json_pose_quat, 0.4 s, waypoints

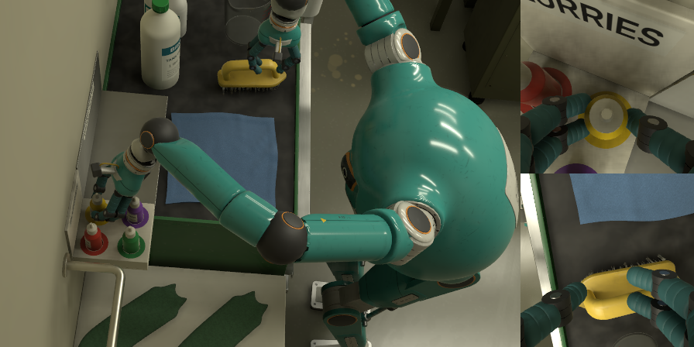R 368 -156 112, 8 0 -100, 100 0 8, 32, tips 0 -25 145, 12 24 147, -12 24 147. L 695 206 67, 49 18 -85, 34 -94 0, 24, tips 0 21 145, 12 -20 147, -12 -20 147. Base. Camera 485 1044 1563, -6 -53 -84, -99 -4 10
{"right": {"position": [0.368, -0.156, 0.112], "rotation": [0.028, 0.707, 0.707, 0.029], "gripper": 0.032, "thumb": [0.000, -0.025, 0.145], "index": [0.012, 0.024, 0.147], "middle": [-0.012, 0.024, 0.147]}, "left": {"position": [0.695, 0.206, 0.067], "rotation": [0.048, -0.947, -0.166, -0.270], "gripper": 0.024, "thumb": [0.000, 0.021, 0.145], "index": [0.012, -0.020, 0.147], "middle": [-0.012, -0.020, 0.147]}, "base": [0.000, 0.000, 0.000]}

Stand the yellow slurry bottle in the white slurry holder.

{"right": {"position": [0.373, -0.154, 0.114], "rotation": [0.028, 0.705, 0.708, 0.029], "index": [0.012, 0.024, 0.146], "middle": [-0.012, 0.024, 0.146]}, "left": {"position": [0.695, 0.206, 0.077], "rotation": [0.045, -0.948, -0.167, -0.266], "gripper": 0.029, "thumb": [0.000, 0.025, 0.146], "index": [0.012, -0.023, 0.147], "middle": [-0.012, -0.024, 0.147]}, "base": [-0.001, 0.000, 0.000]}
